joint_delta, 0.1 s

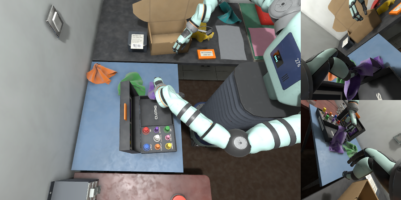R joints 49 77 -50 122 77 -55 43, 469 -214 162, 7 5 -100, 82 57 8, 26, tips 13 20 104, 17 59 105, 3 58 105. L joints 75 32 -63 64 117 -57 -25, 592 4 134, 4 -13 -99, -28 95 -14, 0, tips 12 -24 103, 17 -35 103, 4 -34 103. Torso joints 266. Base. Camera 647 379 870, -2 -39 -92, -100 1 2

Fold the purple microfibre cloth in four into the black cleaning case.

R500500500500500500500501t500500500i500500500m500500500 L478503514490512493458500t503480493i498511493m501504498 B500500500
